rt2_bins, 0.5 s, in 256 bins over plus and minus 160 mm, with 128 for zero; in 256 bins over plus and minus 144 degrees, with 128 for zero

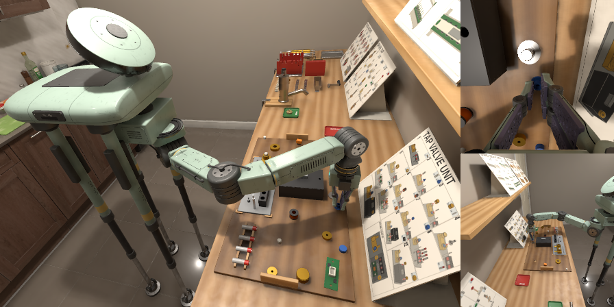R 841 -56 40, 0 0 -100, 100 -1 0, 11. Base. Camera 723 -694 727, -28 75 -60, 96 26 -12

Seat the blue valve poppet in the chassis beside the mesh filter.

0 125 130 149 128 128 128 238 128 128 128
